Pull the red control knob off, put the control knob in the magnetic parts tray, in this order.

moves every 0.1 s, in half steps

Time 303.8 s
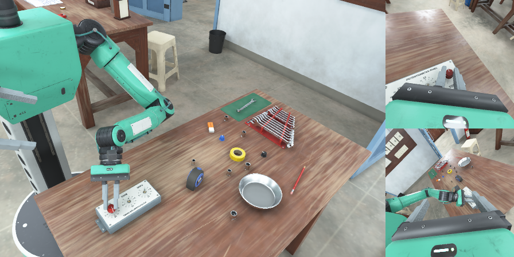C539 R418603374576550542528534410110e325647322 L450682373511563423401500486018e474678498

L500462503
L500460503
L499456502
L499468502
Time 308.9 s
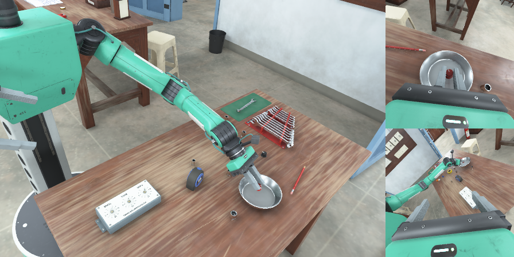C539 R418603374576550542528534410110e325647322 L570684403562560450438500422018e488662509

L504542498
L500528500
L499516502
L499506502502500501500
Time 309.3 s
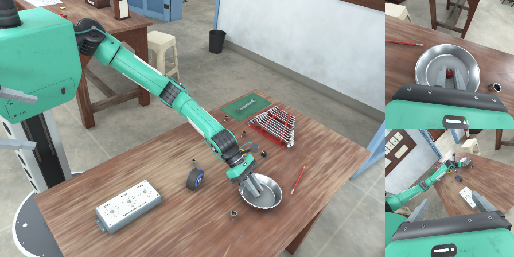C539 R418603374576550542528534410110e325647322 L571691402562560450438500422018e487664508

hold
hold
L499502502500500500524
hold
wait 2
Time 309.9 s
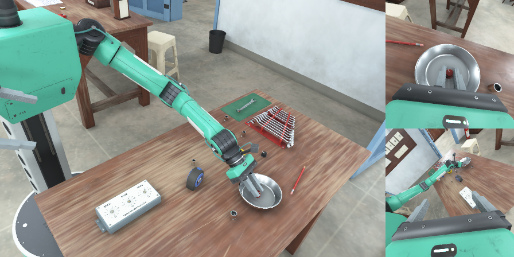C539 R418603374576550542528534410110e325647322 L571691402562561451438500422018e487664507

hold
hold
L498492503
L498480503
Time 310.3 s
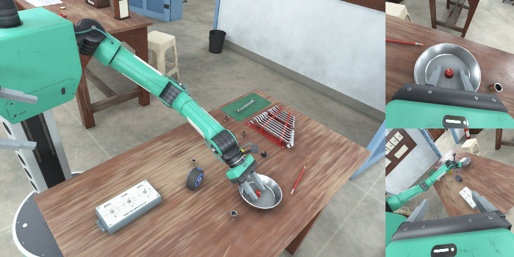C539 R418603374576550542528534410110e325647322 L571692402562561451438500422042e487664508

L496464505
L491444508
L483430515e515478519
L469422524e516478532
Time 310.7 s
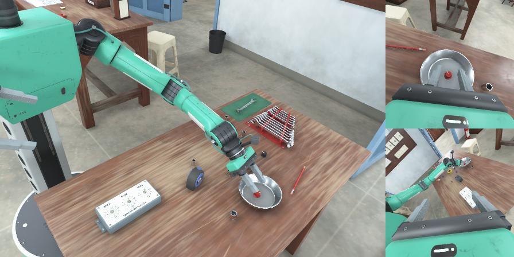C539 R418603374576550542528534410110e325647322 L569682404562561451438500422042e489661511

L458420536
L454430537
L456448534
L473474519
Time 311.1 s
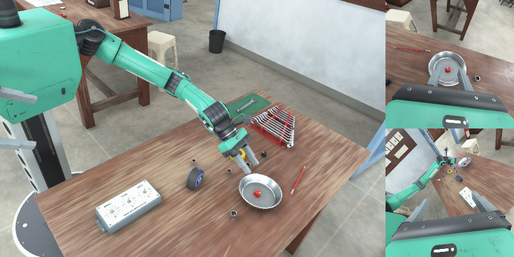C539 R418603374576550542528534410110e325647322 L560668411562561451438500422042e490658520

hold
L499500502
L499498502
hold
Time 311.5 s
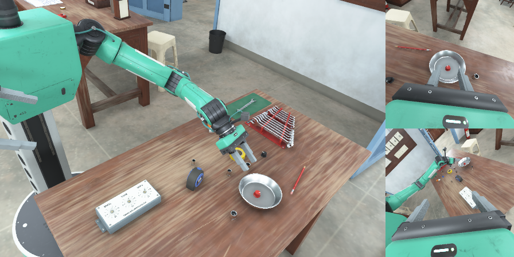C539 R418603373576550542528534410110e325648322 L559667411562561451438500422042e490658521

hold
hold
hold
hold
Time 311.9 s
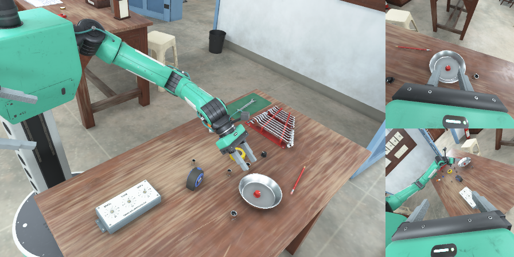C539 R418603374576550542528534410110e325648322 L559667412562561451438500422042e490658521

hold
hold
hold
hold
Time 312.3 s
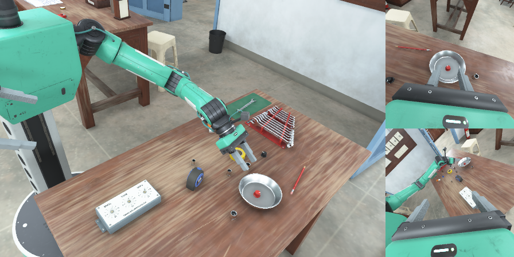C539 R418603374576550542528534410110e325647322 L559667412562561451438500422042e490658521

done
